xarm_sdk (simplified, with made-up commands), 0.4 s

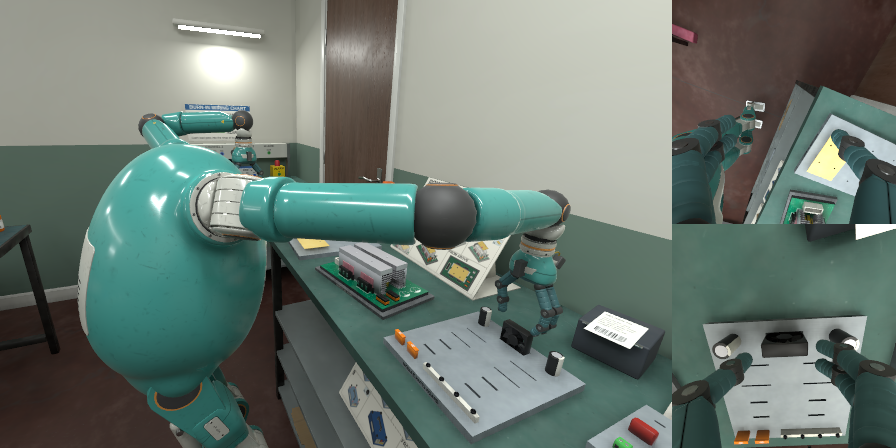R 526 -508 89, -1 1 -100, -18 -98 0, 69, tips 0 -44 146, 12 43 147, -12 43 147. L 267 403 220, -1 0 -100, 99 15 -1, 105, tips 0 62 145, 12 -61 147, -12 -61 147. Base. Camera -145 -787 482, 54 78 -31, 83 -56 2
right.set_servo_cartesian([525.7, -507.6, 89.3, -179.8, 0.6, -10.4])
right.set_gripper_position(468)
right.move_thumb(0.0, -43.8, 145.6)
right.move_index(11.5, 42.8, 147.1)
right.move_middle(-11.5, 42.7, 146.8)
left.set_servo_cartesian([266.7, 403.0, 219.7, -179.5, -0.1, 98.8])
left.set_gripper_position(709)
left.move_thumb(0.0, 61.7, 145.4)
left.move_index(11.5, -60.6, 146.6)
left.move_middle(-11.5, -60.6, 146.7)
base.move(0.0, 0.0, 0.0)

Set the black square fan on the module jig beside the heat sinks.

right.set_servo_cartesian([525.6, -508.1, 65.1, -179.8, 0.6, -10.4])
right.set_gripper_position(457)
right.move_thumb(0.0, -42.8, 145.6)
right.move_index(11.5, 41.8, 147.1)
right.move_middle(-11.5, 41.7, 146.8)
left.set_servo_cartesian([266.8, 402.9, 219.6, -179.4, -0.1, 98.8])
left.set_gripper_position(713)
left.move_thumb(0.0, 61.2, 145.0)
left.move_index(11.5, -61.0, 146.5)
left.move_middle(-11.5, -61.0, 146.7)
base.move(0.0, 0.1, 0.0)
